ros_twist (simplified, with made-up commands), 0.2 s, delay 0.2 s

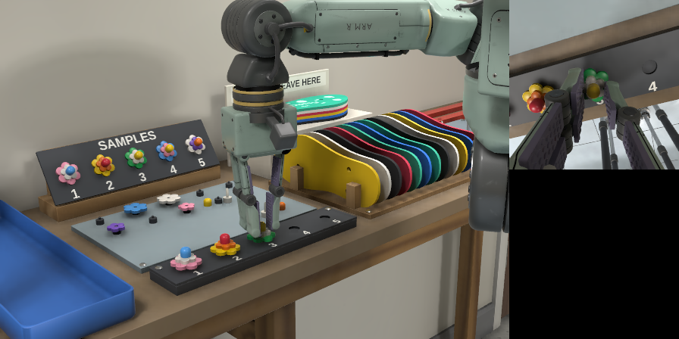R 550 77 41, 0 0 -100, -25 -97 0, 20. Base. Camera -98 581 357, 76 -58 -29, -61 -79 -3

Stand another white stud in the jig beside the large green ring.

twist: {linear: {x: -0.001, y: 0.007, z: 0.062}, angular: {x: 0.00, y: 0.00, z: 0.00}}
gripper: {position: 0.020}
cmd_vel: {linear: {x: 0.000, y: 0.000}, angular: {z: 0.00}}
